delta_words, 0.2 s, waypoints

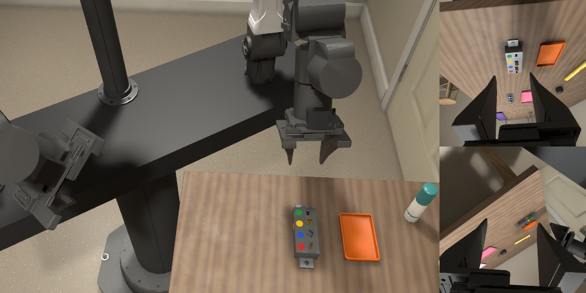R -199 522 358, 56 81 15, 48 -47 74, 75. L 148 591 442, 4 87 -49, 100 -5 -1, 50. Camera 708, 0 79 62, 100 0 0

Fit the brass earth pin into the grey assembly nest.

L left 1 up 4 away 7 tipaway 4 tipright 1
